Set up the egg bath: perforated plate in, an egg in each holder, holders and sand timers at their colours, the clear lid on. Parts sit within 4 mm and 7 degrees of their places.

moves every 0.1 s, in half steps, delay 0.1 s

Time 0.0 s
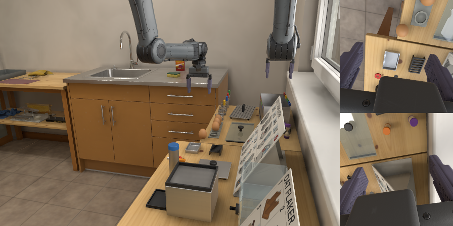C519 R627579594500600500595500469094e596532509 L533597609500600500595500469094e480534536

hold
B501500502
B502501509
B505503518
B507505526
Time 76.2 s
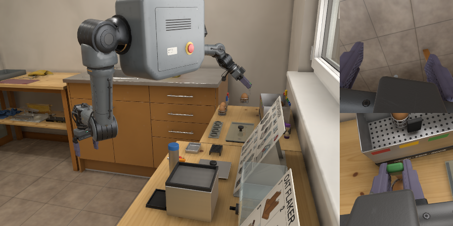C519 R619604675567572480471501404021e505543658 L389663584500600500568500573094e432600505

R559444432499498498500e525498506
R566466421499498498500e536508505
R569480416500498500500
R571490415500496500500
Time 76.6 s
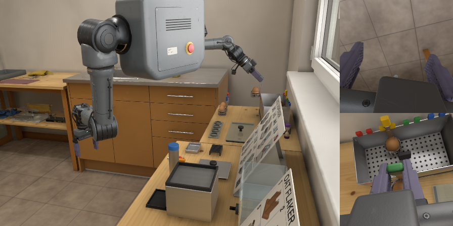C519 R633595658568571481473500404021e513544660 L389663584500600500568500573094e432600505

R570498421
R566530441500498500500
R561560465500498500500
R561558478500498500500
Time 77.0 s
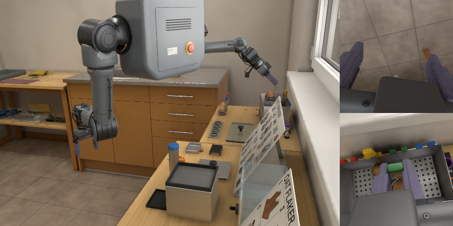C519 R648601645568571483475500403021e526549659 L389663584500600500568500573094e433600505

R562538485500498500500
R555518490
R544506491502498499500
R524500494
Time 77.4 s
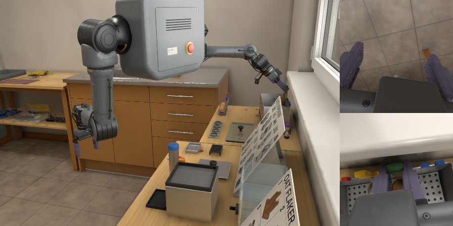C519 R660607642568571484476501403021e538551657 L389663584500600500568500573094e433600505

R506500498
hold
hold
R500508500
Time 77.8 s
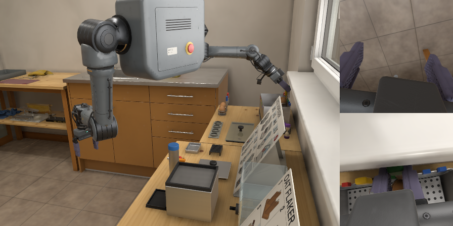C519 R661607642569571484476501403021e539551657 L389663584500600500568500573094e432600505

R500518500
R500522500
R500524500
R500524503
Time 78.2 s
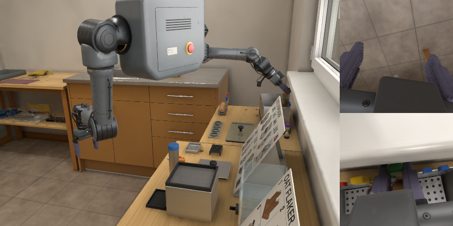C519 R661611642569571484476501403021e539552656 L389663584500600500568500573094e432600505

R498522501
R498522501500498497500
R497520500
R497512500499500498500
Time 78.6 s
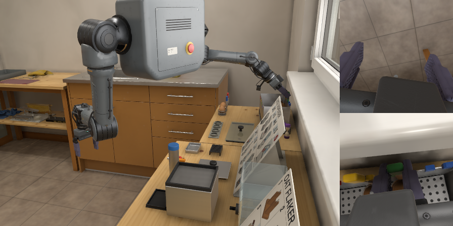C519 R661616642570570484477501403021e539555655 L389663584500600500568500573094e432600505

hold
hold
hold
R500500500500500500517
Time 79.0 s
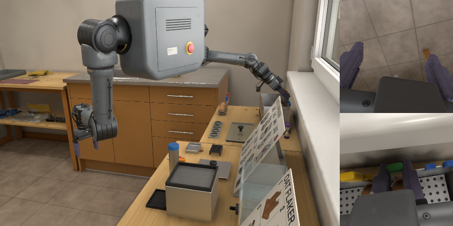C519 R661617642570570484477501403021e538555655 L389663584500600500568500573094e432600505

hold
hold
R500500500
hold
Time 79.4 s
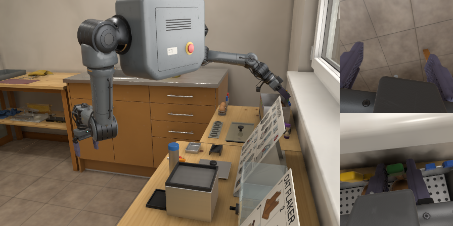C519 R661617642570570484477501403038e538555655 L389663584500600500568500573094e432600505

hold
hold
hold
R485484504e485488509
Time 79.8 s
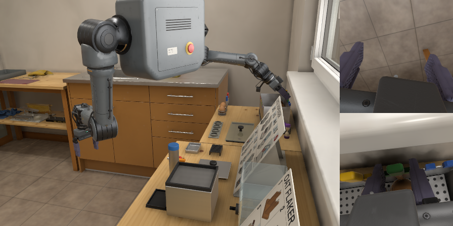C519 R661617642570570484477501403038e538555655 L389663584500600500568500573094e432600505

R469468509
R446462522500502500500
R429464532500504500500
R419484542500504500500
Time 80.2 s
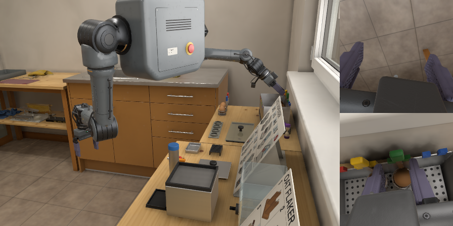C519 R649609646570570483476501403038e527551658 L389663584500600500568500573094e432600505

R416504552500504500503
R417514556500504500500
R418516558500504500500
R417518556498504501500e440478498
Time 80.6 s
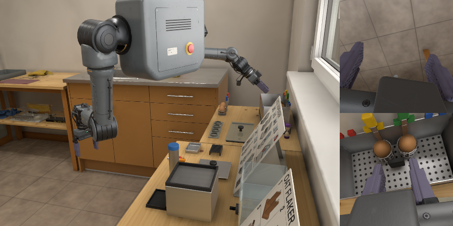C519 R631611658569570481473501404038e510549658 L389663584500600500568500573094e432600505

R417518556498504501500
R417516559501504502500
R417516556500504500500
R416516558500504500500
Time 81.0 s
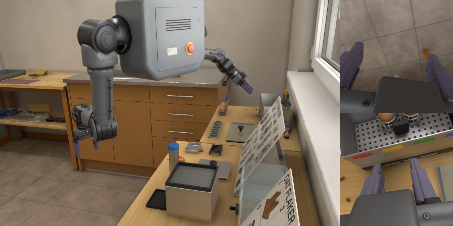C519 R612615671568570479470501405041e499544656 L389663584500600500568500573094e432600505

R416516555500504500500
R416516558501504502503
R416518558500504503500
R417516556498504501500
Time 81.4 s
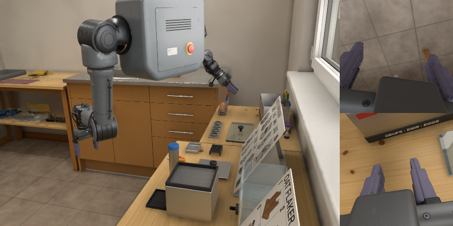C519 R593618684567571477467500406041e492540655 L389663584500600500568500573094e432600505

R419516555500504500500e491476502
R433514544e496478505
R452510532
R477504516
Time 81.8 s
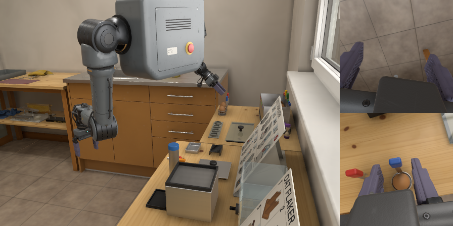C519 R578621694566571476465500406044e491536656 L389663584500600500568500573094e432600505

hold
R501500502
hold
R503502500500502500500
